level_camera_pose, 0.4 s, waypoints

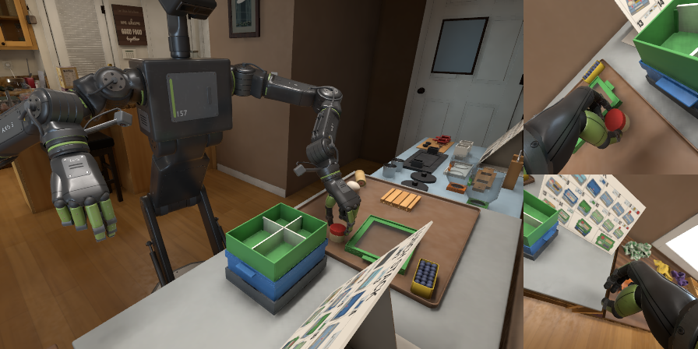R -287 298 437, -3 100 5, 60 6 -80, 16, tips 15 31 124, 24 62 125, 6 63 125, -10 40 66, -21 39 60. L 222 463 688, 0 100 0, -61 0 79, 24, tips 15 -19 124, 15 -74 125, 7 -44 70, -10 -40 62, -21 -40 56. Base. Camera 512, 0 40 92, 100 0 0
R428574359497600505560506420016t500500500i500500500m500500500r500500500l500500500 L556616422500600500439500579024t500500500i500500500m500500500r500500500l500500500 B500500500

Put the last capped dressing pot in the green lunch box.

Ri499500500l501500500 L553601420500600500443500582010t501490498i501510498m500500495r500500497l500500497
